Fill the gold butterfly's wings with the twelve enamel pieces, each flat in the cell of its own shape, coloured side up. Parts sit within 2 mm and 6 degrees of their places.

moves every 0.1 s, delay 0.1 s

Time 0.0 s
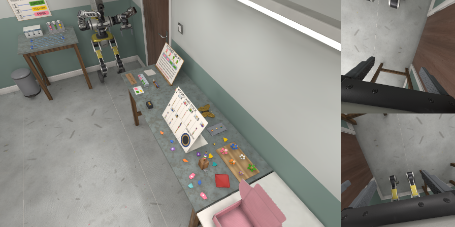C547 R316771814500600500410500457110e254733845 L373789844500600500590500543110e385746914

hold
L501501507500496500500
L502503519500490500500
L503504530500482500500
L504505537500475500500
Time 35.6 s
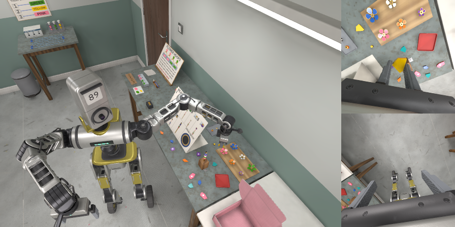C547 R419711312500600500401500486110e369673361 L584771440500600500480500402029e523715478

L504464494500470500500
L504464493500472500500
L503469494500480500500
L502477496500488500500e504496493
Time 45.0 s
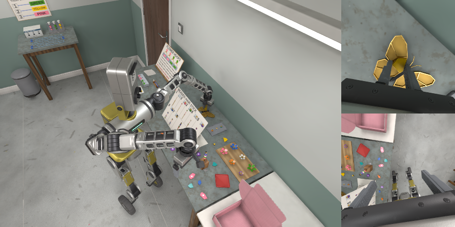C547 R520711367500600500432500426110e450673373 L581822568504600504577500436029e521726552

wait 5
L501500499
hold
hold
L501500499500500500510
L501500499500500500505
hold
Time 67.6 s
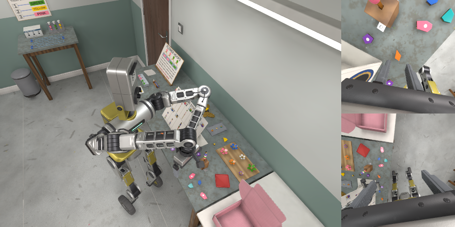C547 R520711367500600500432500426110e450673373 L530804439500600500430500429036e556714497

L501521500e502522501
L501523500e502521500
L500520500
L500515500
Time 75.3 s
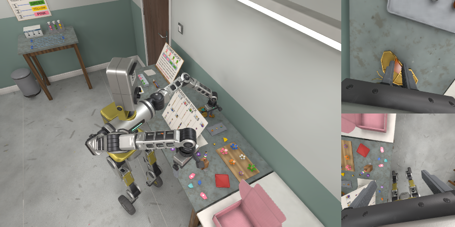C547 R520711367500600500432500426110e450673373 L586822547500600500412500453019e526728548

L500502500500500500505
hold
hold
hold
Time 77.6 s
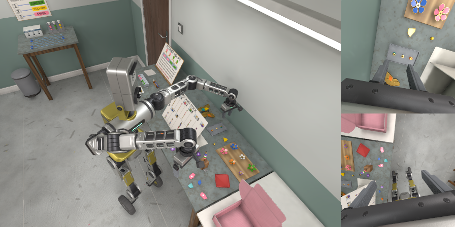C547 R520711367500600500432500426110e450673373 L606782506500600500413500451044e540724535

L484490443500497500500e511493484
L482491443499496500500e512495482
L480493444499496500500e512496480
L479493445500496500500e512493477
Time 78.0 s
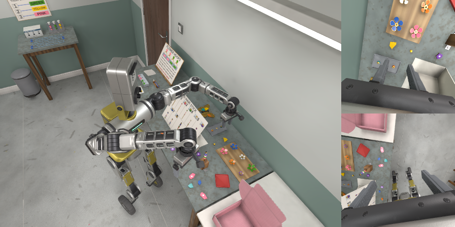C547 R520711367500600500432500426110e450673373 L600777481500600500416500447044e545722528

L477493445500496500500
L477493445500496500500
L476494446500496501500
L475495446499496501500
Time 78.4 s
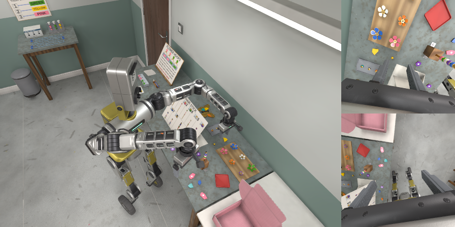C547 R520711367500600500432500426110e450673373 L591774456501600500419501442044e551719516

L475495445499496500500
L475496445500496500500
L475500446500496500500
L475503446499497500500e502495456
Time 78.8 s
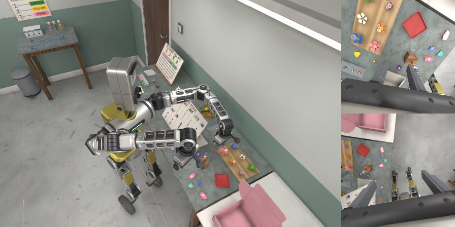C547 R520711367500600500432500426110e450673373 L580772431500600500423500437044e556717499

L475506446499497500500
L476509447
L476515448500499500500
L477521450
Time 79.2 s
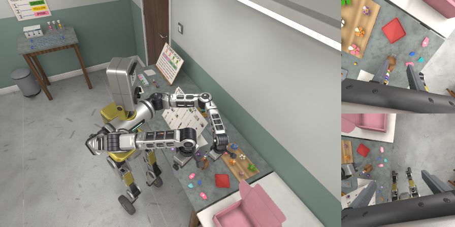C547 R520711367500600500432500426110e450673373 L569775407500600500425500433044e556717478

L479529454
L481537459
L485545466
L489550474
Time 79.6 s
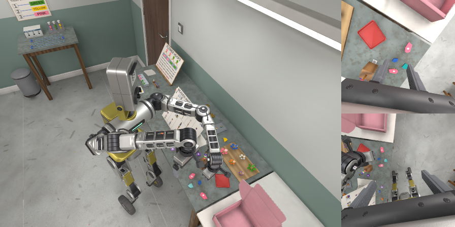C547 R520711367500600500432500426110e450673373 L560787386500600500426500433044e550723457

L493549484
L497546491
L499538496
L499528498
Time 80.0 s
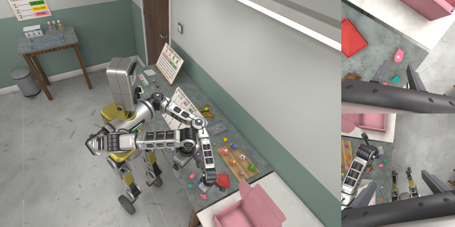C547 R520711367500600500432500426110e450673373 L556809378500600500426500433044e543735446

L500514499
L501504500
hold
hold
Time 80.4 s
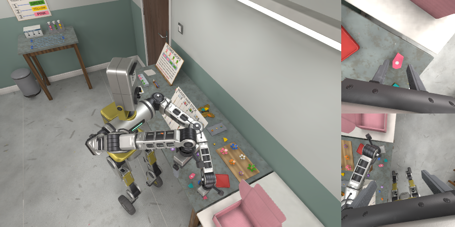C547 R520711367500600500432500426110e450673373 L556816377500600500426500433044e541740445

L500508502
L499515503500501500493
L499516502
L499512501
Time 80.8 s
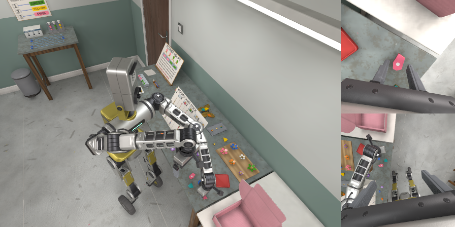C547 R520711367500600500432500426110e450673373 L556820378500600500425500434037e540742444

L499507500
L500504500
hold
hold
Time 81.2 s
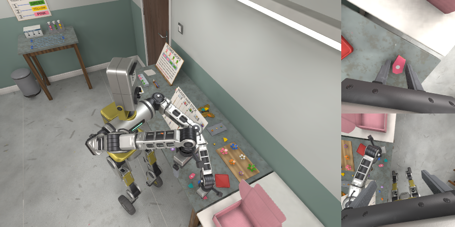C547 R520711367500600500432500426110e450673373 L556823378500600500425500434037e540743444

L500500500500500500486
hold
hold
hold
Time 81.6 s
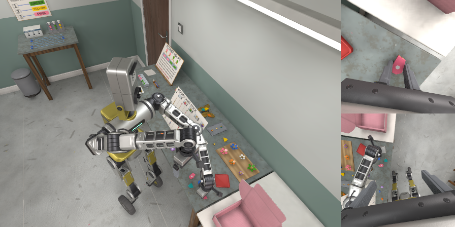C547 R520711367500600500432500426110e450673373 L556823378500600500425500434026e540744444

hold
L500500500500500500494
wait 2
L500485501
L501469502
L502454504
L503445507
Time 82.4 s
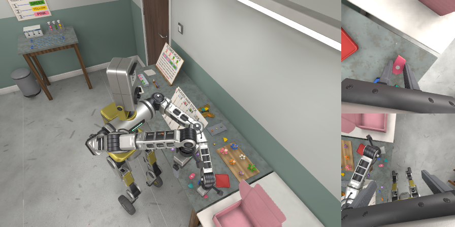C547 R520711367500600500432500426110e450673373 L556817378500600500425500434026e542740446

L507441513
L510444520
Re499500500 L515451530e517470532
L520461540
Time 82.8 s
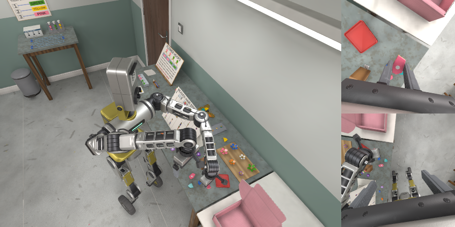C547 R520711367500600500432500426110e450673373 L558792384500600499425500434026e550726455

L524475548
L526488552500501500500
L527500554500504500500
L527509555501506501500
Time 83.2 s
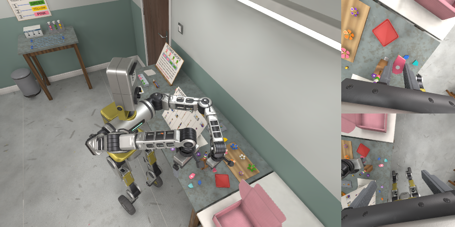C547 R520711367500600500432500426110e450673373 L568780404501600499425500434026e556719476

L526515555501508501500
L525517555500510500500
L522516556500512500500
L520515557500513500500
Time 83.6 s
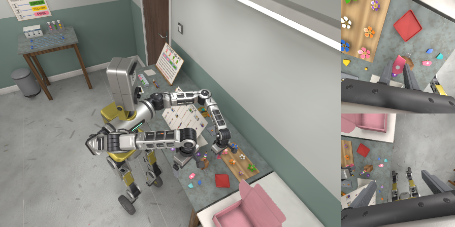C547 R520711367500600500432500426110e450673373 L579785429500600499417499444026e556722498

L518514557500513500500
L515513558500513500500
L513512560501514500500
L512511560501514500500
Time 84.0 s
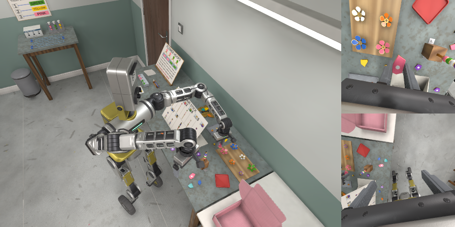C547 R520711367500600500432500426110e450673373 L587792455500600499408499461026e551725517

L509510560500514500500
L507508561500514500500
L505507561500513500500
L503507562500512500500
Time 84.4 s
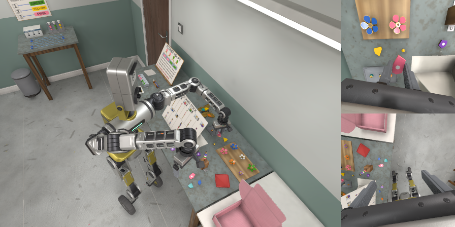C547 R520711367500600500432500426110e450673373 L591796482500600499402500482026e542726533

L501506562500512500500
L500505562500511500500
Re499500500 L499504562500509500500e476502521
L498504562500507500500e477504518
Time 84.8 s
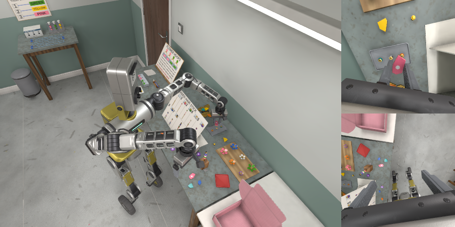C547 R520711367500600500432500426110e450673373 L591799514500600499400500501026e528725547

L497505561
L497506562
L497507561
L497509561
